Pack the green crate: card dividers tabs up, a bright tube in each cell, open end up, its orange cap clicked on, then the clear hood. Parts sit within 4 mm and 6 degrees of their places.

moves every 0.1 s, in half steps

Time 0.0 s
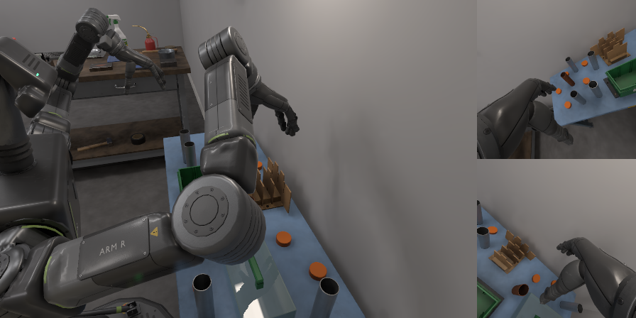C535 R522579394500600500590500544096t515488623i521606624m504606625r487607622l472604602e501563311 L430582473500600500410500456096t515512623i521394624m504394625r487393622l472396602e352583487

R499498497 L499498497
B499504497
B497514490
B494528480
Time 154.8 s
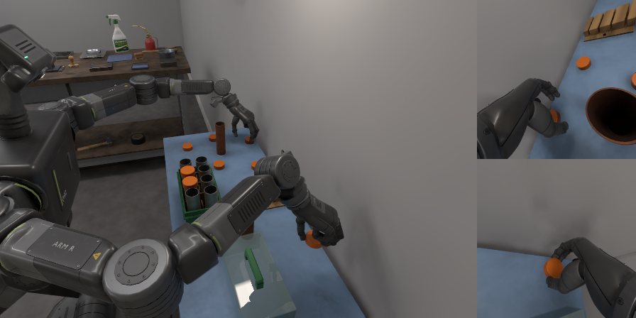C535 R551630362501600499599499484038t515520624i524572626m507573625r490540559l479539554e472591308 L513649510501600500410501543057t515489624i524418625m506417625r490460566l479461560e415597510

R414450567500464500500r500501498l500501498e491474482
R407464570502462501500
R405474571502460501500
R401478574502460501500r499501499l500501499
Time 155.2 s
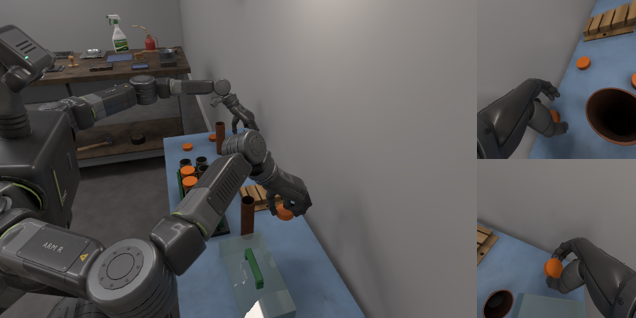C535 R533622376501600500600499509038t515520624i524572626m507573625r490541557l479540552e470587305 L513649510501600500410501543057t515489624i524418625m506417625r490460566l479461560e415597510

R404480573499460502500
R404480573499460502500
R404478573500460500500r500502499l500501499
R404478573502460501500
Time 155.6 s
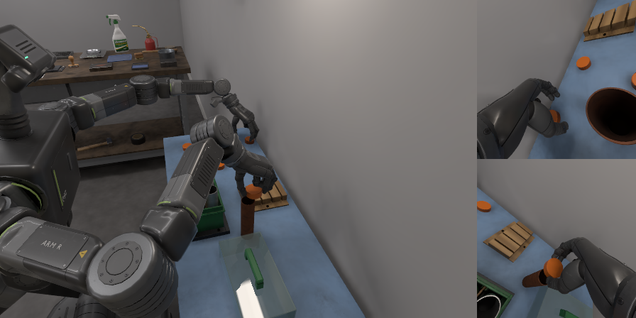C535 R517619389501600500594499533038t515520624i524572626m507573625r490542556l478541551e470585307 L513649510501600500410501543057t515489624i524418625m506417625r490460566l479461560e415597510

R404478573502460501500
R404478573500460500500
R402478572500460500500
R404478573500460500500
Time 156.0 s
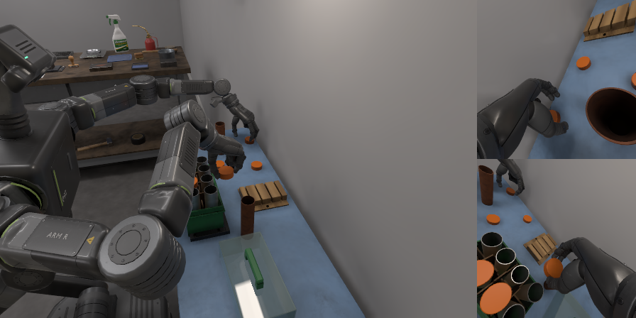C535 R498615405502600500582499557038t515520624i524572626m507573625r490543556l478542551e472583314 L513649510501600500410501543057t515489624i524418625m506417625r490460566l479461560e415597510

R404478573502460501500
R404480573501460503500
R405486571500462500500
R405496571500462500500
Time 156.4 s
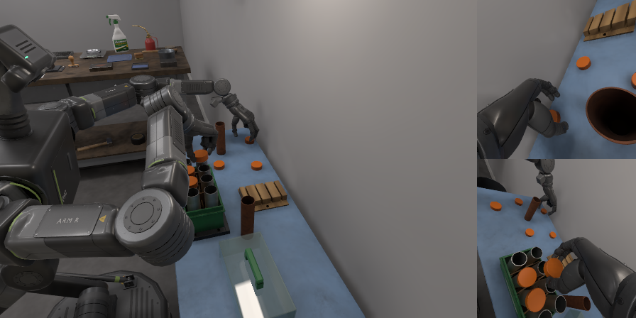C535 R477611422501600500560499580038t515520624i524572626m507573625r490543556l478542551e474580326 L513649510501600500410501543057t515489624i524418625m506417625r490460566l479461560e415597510

R417512560502466501500
R443532539502476501500
R472538517502488501500
hold
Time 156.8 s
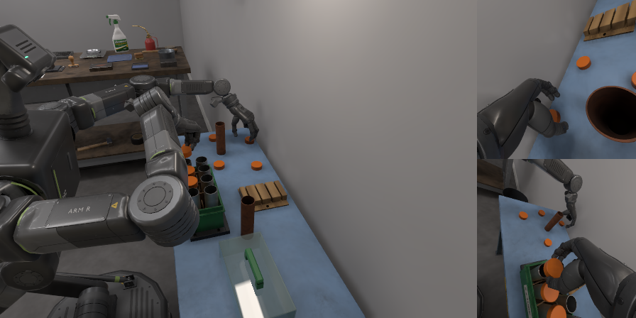C535 R465616431501600501545499589038t515520624i524572626m507573625r490543556l478542551e476583334 L513649510501600500410501543057t515489624i524418625m506417625r490460566l479461560e415597510

hold
R499498497
hold
hold
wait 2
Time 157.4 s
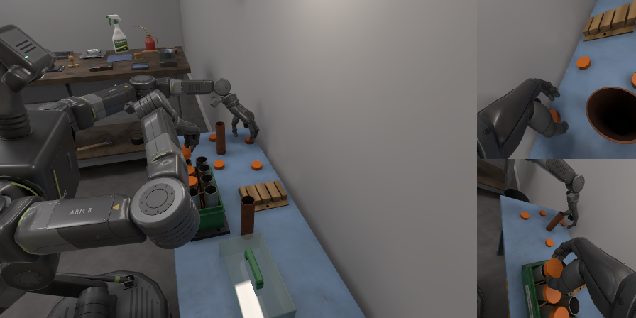C535 R464617431501600501545499589038t515520624i524572626m507573625r490543556l478542551e476583334 L513649510501600500410501543057t515489624i524418625m506417625r490460566l479461560e415597510

R500498496
hold
R499498497
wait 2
R499510497
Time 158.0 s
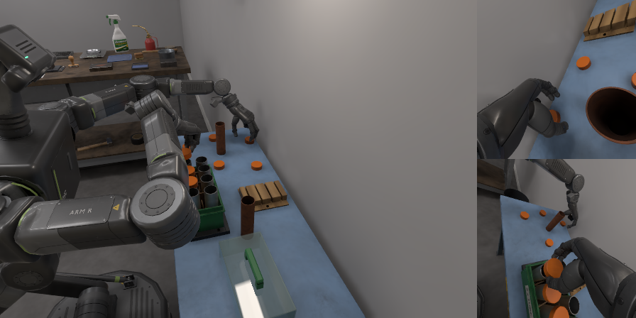C535 R465617431501600501545499589038t515520624i524572626m507573625r490543556l478542551e476584334 L513649510501600500410501543057t515489624i524418625m506417625r490460566l479461560e415597510

R499520497501500503500
R499528497
R499528497
R499528497
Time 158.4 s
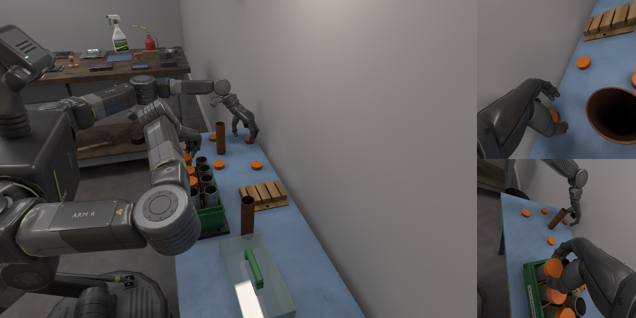C535 R465623431499600501545499589038t515520624i524572626m507573625r490543556l478542551e476587333 L513649510501600500410501543057t515489624i524418625m506417625r490460566l479461560e415597510

R499526497t500509498i499496499m500495499
R499516497t500503500i500499500m500498500
Rt500499500i500501500m500501500
Rt500499500i500501500m500501500
Rt500499500i500502500m500502500
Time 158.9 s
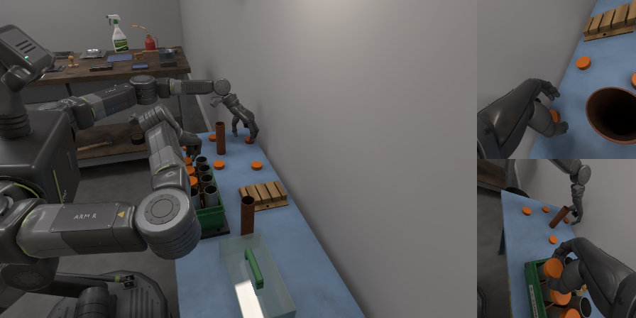C535 R465626431499600501545499589041t515518624i524574626m507574625r490543556l478542551e476589333 L513649510501600500410501543057t515489624i524418625m506417625r490460566l479461560e415597510

Rt500498500i500503500m500502500
Rt500496500i500504500m500504500
Rt500498500i500504500m500503500r500499502l500499501
R496498498r500496504l501497503
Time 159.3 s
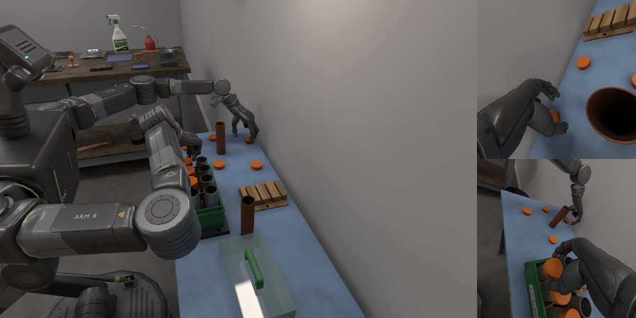C535 R465626431499600501545499589048t515515624i524578626m507578626r490543556l478542551e476589333 L513649510501600500410501543057t515489624i524418625m506417625r490460566l479461560e415597510

Ri499501500r500499505l500499504
Rr500499503l501499503
R499498497r500501504l501499505
Ri500499500
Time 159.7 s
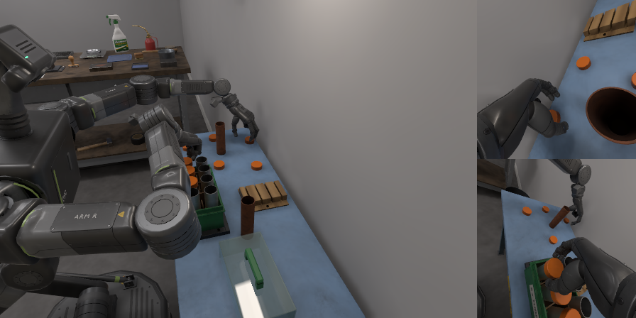C535 R465626431499600501545499589048t515515624i523579626m507578626r490541562l479539557e476589333 L513649510501600500410501543057t515489624i524418625m506417625r490460566l479461560e415597510

Rr500501503l500500504
Rr500500502l500500502
hold
R499482497r500499501 L500484500501502498500
R500456496 L503464504504504497500
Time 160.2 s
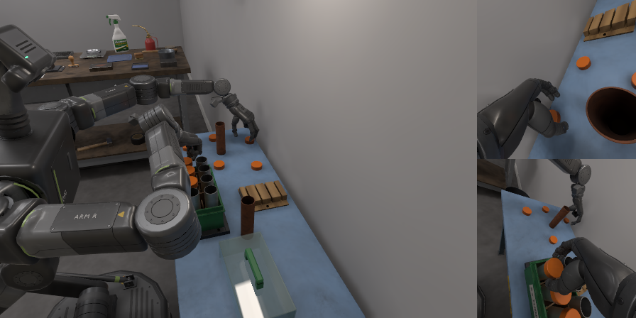C535 R465626431499600501545499589048t515515624i524578626m507578626r490541565l478539560e476589333 L513648510501600500410501543057t515489624i524418625m506417625r490460566l479461560e415597510

R512438475502506501500t500505500i500494500m499494500r500499501e494464481 L507452512509512495500
R533444443500516500500e492466445 L513462524515520492500
R552464412500524500500t500505500i500495500m500494500 L521484530521526488500
R559486398500528500500t500501500m500499500 L524502534522528486500
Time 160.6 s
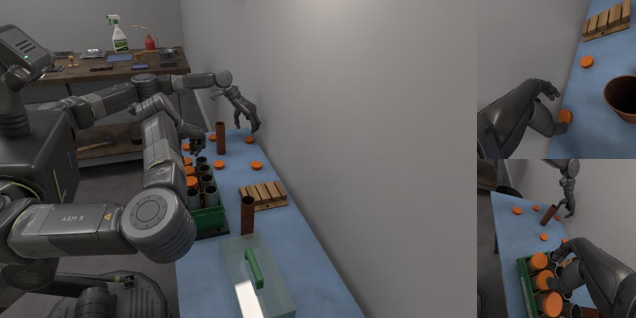C535 R471615422500600502553499585037t515520624i524572626m506572626r490540566l479539560e475583324 L516642515507599509416501554057t515489624i524418625m506417625r490460566l479461560e419594507

R560502396500528500500t500506499i500496499m500497499r500500499l500500499 L519522529519524489500
R560506396498528499500t500501500i500499500m500499500r499500500l501500500 L510538520512516493500
R560506396498528499500t500504499i500498499m500497499r500500499 L504540511506508496500
R560506396498528499500t500499500i500501500m500501500r500500501 L498520504504504497500
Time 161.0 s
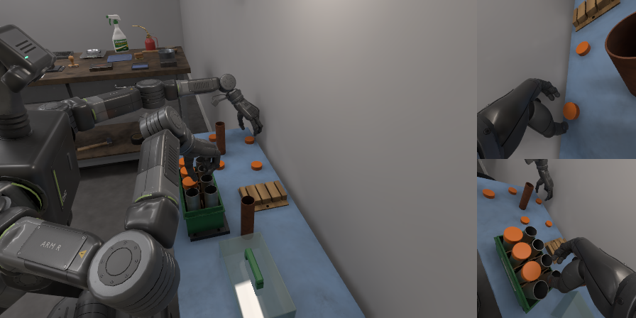C535 R483616401500600502569499573032t515523624i524570625m506570625r490540566l479539559e470585305 L519648520514598516423500564057t515489624i524418625m506417625r490460566l479461560e424599503

R561506394497530501500
R563506395497530501500
R563506395498528499500i500501500
R563508395498528499500 L499498497
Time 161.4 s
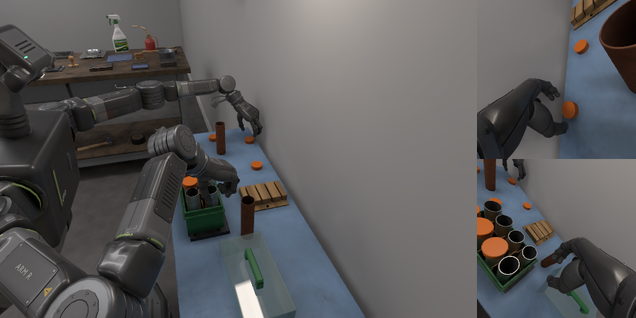C535 R494618383500600501581500559033t515522624i524570625m506571625r490540566l479539560e462589290 L519649520515597517424500564057t515489624i524418625m506417625r490460566l479461560e424599503

R563506395500528500500e457508443
R562506397500530500500
R559508398498530499500
R558518399498528499500
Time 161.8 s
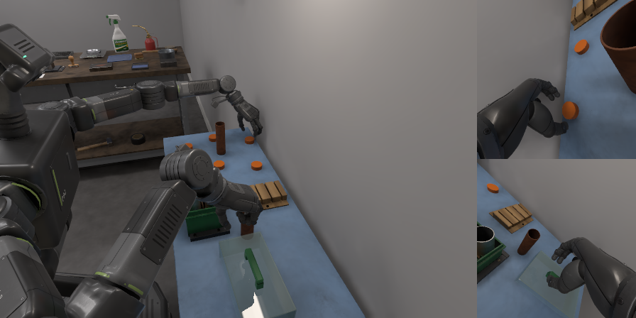C535 R506619362500600501591500542034t515522624i524571625m506571625r490540566l479539560e453591279 L519649520515597517424500564057t515489624i524418625m506417625r490460566l479461560e424599503

R551530414498524499500
R533544443498516499500
R515540469
R505522489
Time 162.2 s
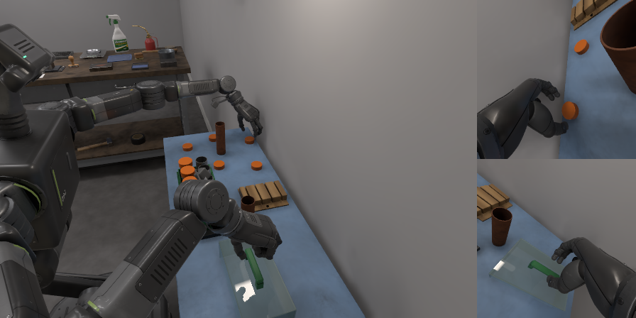C535 R515627347500600500596500529034t515522624i524571625m506571625r490540566l479539560e449594275 L519649520514597517423500564057t515489624i524418625m506417625r490460566l479461560e424599503

hold
hold
hold
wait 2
R496496503
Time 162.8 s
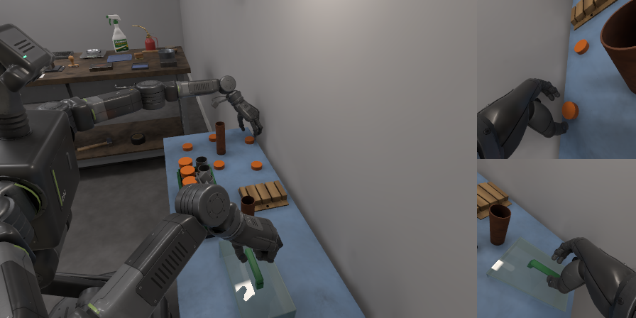C535 R515628346500600499596500529034t515522624i524571625m506571625r490540566l479539560e448594274 L519649520515597517423500564057t515489624i524418625m506417625r490460566l479461560e424599503

hold
R496496503
hold
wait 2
L498518499
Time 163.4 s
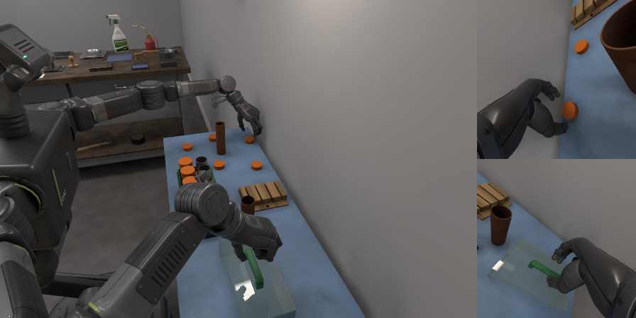C535 R515628347500600499596500529034t515522624i524571625m506571625r490540566l479539560e449594275 L519649520515597517423500564057t515489624i524418625m506417625r490460566l479461560e424599503

L498538499t500496500i500503500m500502500
L498550499t500493500i500509500m500508500
L498542499i500511500m500511500
L496526500t500496500i500505500m500506500
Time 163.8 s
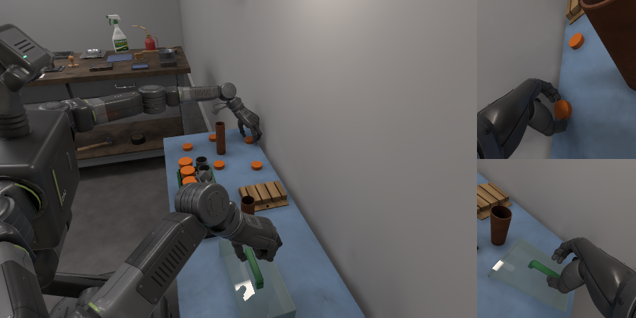C535 R515628347500600499596500529034t515522624i524571625m506571625r490540566l479539560e449594275 L520657520514598517423500564043t515483624i524426625m506424625r490460566l479461560e425603501

L496510500t500496500i500503500m500504500
Lt500501500i499500500m500499500
Lt500497500i499503500m500501500r500499499l500500499
L498500499t501492499i499505499m500503499r500500497l500500497
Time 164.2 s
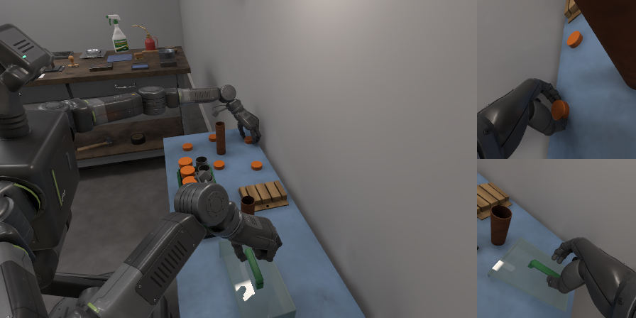C535 R515628347500600500596500529034t515522624i524571625m506571625r490540566l479539560e449594275 L519659520515597517423501564040t515482624i523427625m506427625r490460566l479461559e425604501

Lt501489498i500506499m500505499
L497500501r500500497l501500497
L496486500t501490498i500507499m500506499r500500497
L495460496r500500497l501499498
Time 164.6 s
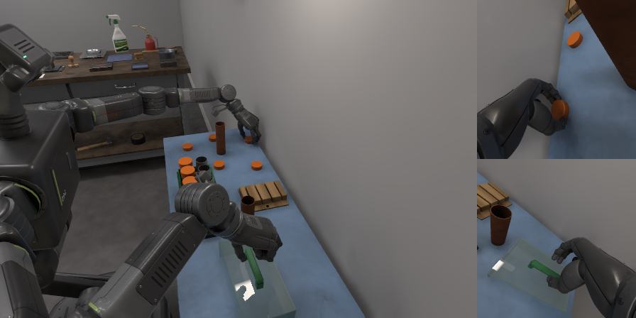C535 R515628347500600499596500529034t515522624i524571625m506571625r490540566l479539560e449594275 L519657520514598517423500564038t515481624i524429625m506428625r491460562l479461556e425604501

L492432480500498500500i499507499r500500497l500500498e475460528
L483414458t500489499r500500497l500500498
L473416433t500491499i499505499m500504499l500500498
L468428415500498500500t500492499i499504499m500503499r499499498l500499498
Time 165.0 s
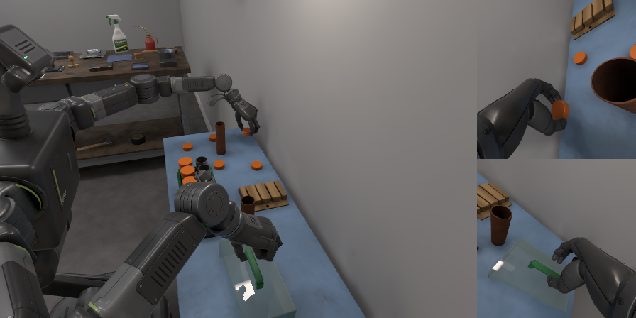C535 R515628347500600499596500529034t515522624i524571625m506571625r490540566l479539560e449594275 L516642511514597517423500563038t515481624i524429625m506428625r491460558l479460553e417595509

L464446402t501491498
L462460397500498500500t501490498i499505499m500504499l500499499
L463466393498496499500t501489498i500506499m500505499r500499499l500499499e473468514
L462468392e483468507
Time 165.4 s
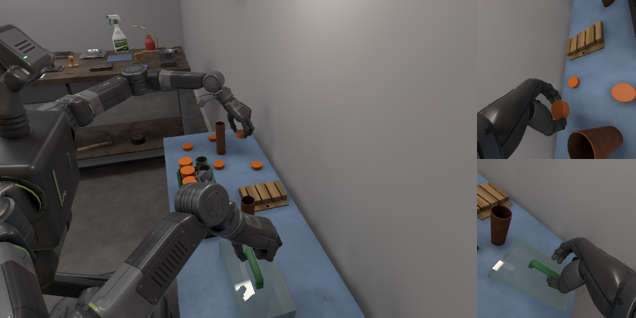C535 R515628347500600499596500529034t515522624i524571625m506571625r490540566l479539560e449594275 L509634490514597518421500562038t515481624i524429625m506428625r490459557l478459551e409589514

L462468392499498502500r500499499e491466500
L462470392499498502500i499506499r500499499
L462468392
L461470394498496499500
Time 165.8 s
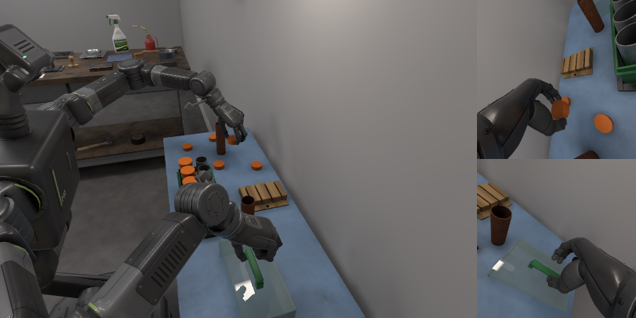C535 R515628347500600500596500529034t515522624i524571625m506571625r490540566l479539560e449594275 L501628469514597518420500561038t515481624i524429625m506428625r490458556l478459551e408583514

L461470394e515464483
Re500496500 L462468392500496500500e522462477
L463468395e527464473
L463468393499496502500e531466468
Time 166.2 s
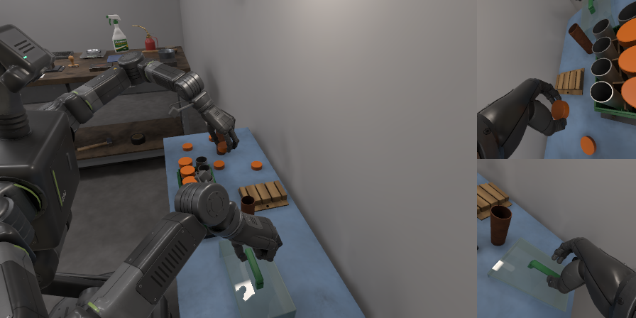C535 R515628347500600500596500529034t515522624i524571625m506571625r490540566l479539560e449594275 L494622448514597519419500559038t515481624i524429625m506428625r490458556l478459551e411576510

L461470394e534464463
L461470394498498499500e538464454
L461468394498498499500e538462450
L461470394e539460443
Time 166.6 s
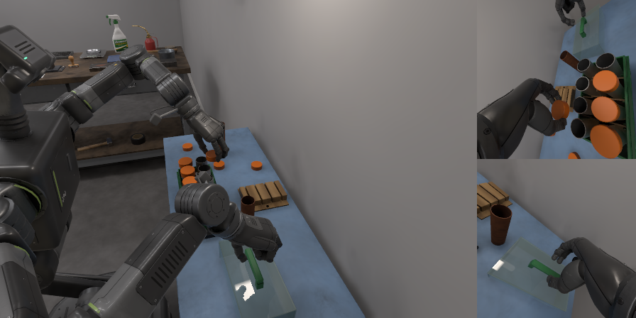C535 R515628347500600499596500529034t515522624i524571625m506571625r490540566l479539560e449594275 L486617427513597518418500557038t515481624i524429625m506428625r490458556l478459551e418568501

L463466395500496500500e538454436
L462470397e537454429
L460476396500496500500
L461488394
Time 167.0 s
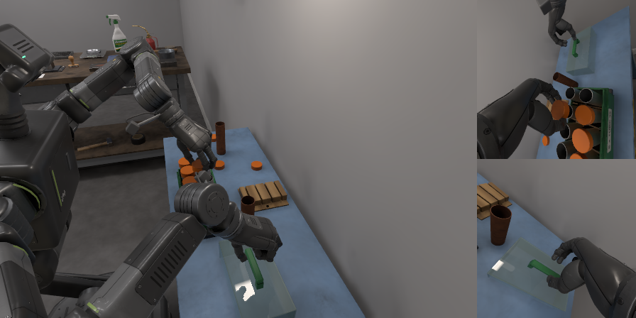C535 R515628347500600500596500529034t515522624i524571625m506571625r490540566l479539560e449594275 L478612405513597519416500555038t515481624i524429625m506428625r490458556l478459551e426559487

L466506410498498499500
L477528442
L488532474
L495520493
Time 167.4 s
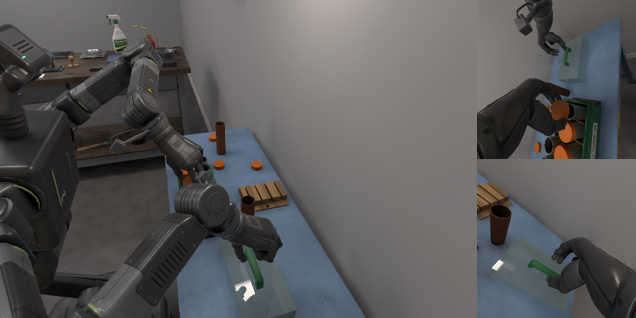C535 R515628347500600500596500529034t515522624i524571625m506571625r490540566l479539560e449594275 L475617394513597519416501554038t515481624i524429625m506428625r490458556l478459551e431558477

L497504501
hold
hold
hold
hold
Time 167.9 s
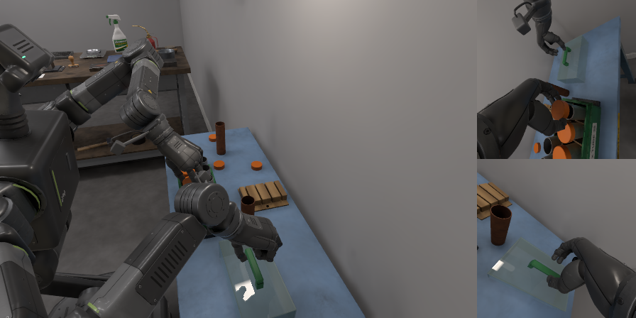C535 R515628347500600500596500529034t515522624i524571625m506571625r490540566l479539560e449594275 L475617394513597518416501555038t515481624i524429625m506428625r490458556l478459551e432558476

L498498504
L497498505
hold
hold
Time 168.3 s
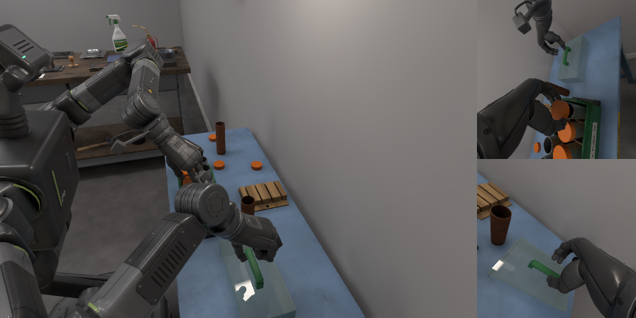C535 R515628347500600500596500529034t515522624i524571625m506571625r490540566l479539560e449594275 L475617395513597518416501555038t515481624i524429625m506428625r490458556l478459551e432558477

hold
L497508501503498499500
L496518500506498501500
L496526500
L497528501e507506490
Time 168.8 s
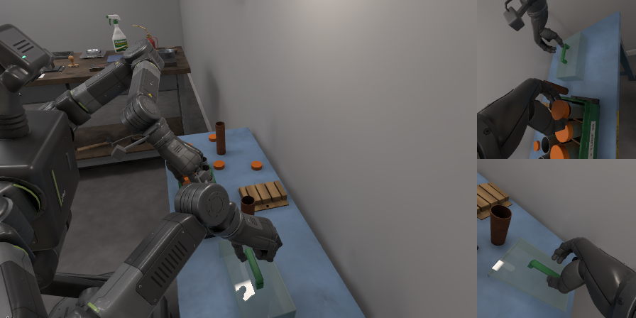C535 R515628347500600500596500529034t515522624i524571625m506571625r490540566l479539560e449594275 L475620395512597521416499554038t515481624i524429625m506428625r490458556l478459551e433559475

L497530501
L497528501t501492499i499505499m500504499r500499500
L497516501t500497500i500502500m500501500
Lt500501500i500499500m500499500r500501500
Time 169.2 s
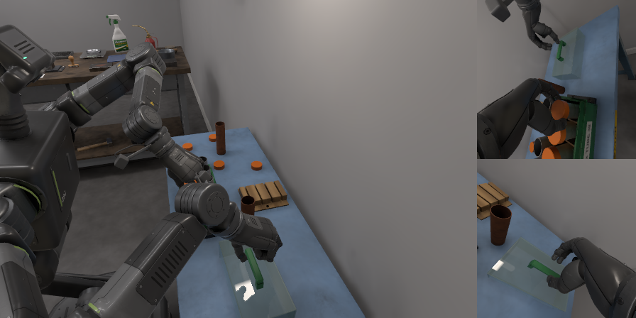C535 R515628347500600500596500529034t515522624i524571625m506571625r490540566l479539560e449594275 L475626395512597521416499554038t515482624i524429625m506428625r490457556l478459551e434561475

Lt500501500r500501500
Lt500502500i500498500m500498500
Lt500502500i500497500m500497500
Lt500503500i500497500m500497500
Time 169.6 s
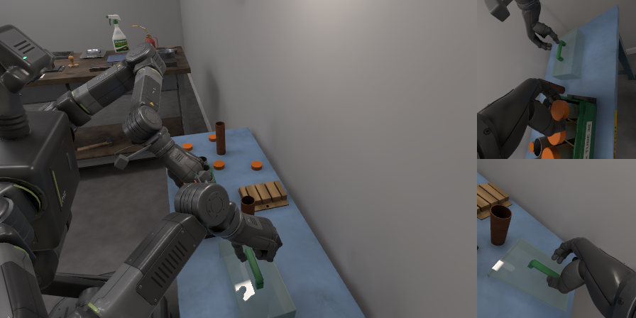C535 R515628347500600500596500529034t515522624i524571625m506571625r490540566l479539560e449594275 L474626395512597521416499554045t515485624i524425625m506424625r490458556l478459551e434561475

Lt500501500i500496500m500497500r500501502l500501501
Lr500501504l500501503
Lm500498500l501503504
Lm500499500r500500506l501501505
hold
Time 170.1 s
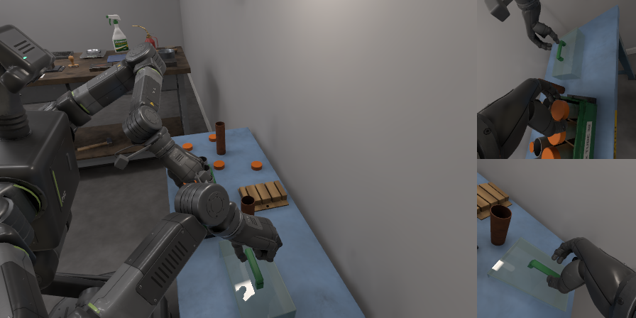C535 R515628347500600500596500529034t515522624i524571625m506571625r490540566l479539560e449594275 L474626395512597521416499554048t515485624i524422625m506422625r490460561l479461556e434561475

Lr500500504l500500503
hold
Lr500500502l500500502
hold
L497486501
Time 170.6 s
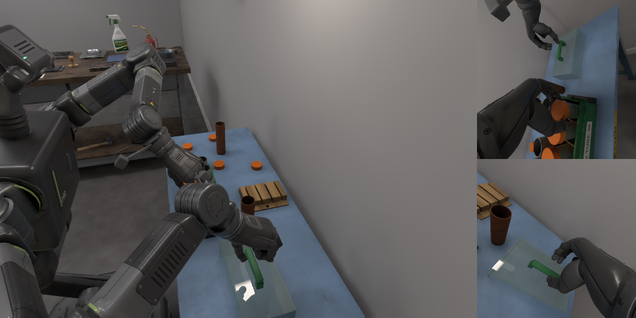C535 R515628347500600500596500529034t515522624i524571625m506571625r490540566l479539560e449594275 L474626395512597521416499554048t515485624i524422625m506422625r491459566l479461559e434561475

L498460504
L507440517
L521432539497498501500
L538452563495496502500t500504500i500495500m500495500
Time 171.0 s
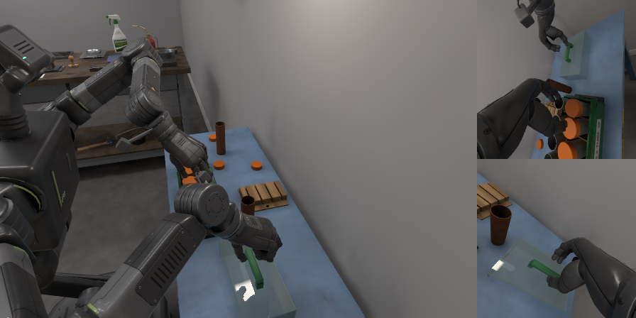C535 R515628347500600500596500529034t515522624i524571625m506571625r490540566l479539560e449594275 L476616398512597521416499553048t515485624i524422625m506422625r491459566l479461560e431558478

L551486583492496503500e475520561
L554518594492496503500
L556528594492496503500
L556530594494496504500
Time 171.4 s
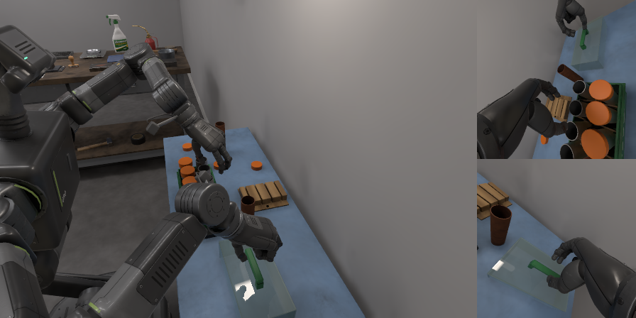C535 R515628347500600500596500529034t515522624i524571625m506571625r490540566l479539560e449594275 L489618417509598515414500551056t514489624i524418625m506417625r491459566l479461560e426564490

L557530593494496504500
L555530592492494503500
L556530594492494503500e487536531
L556530594492496503500
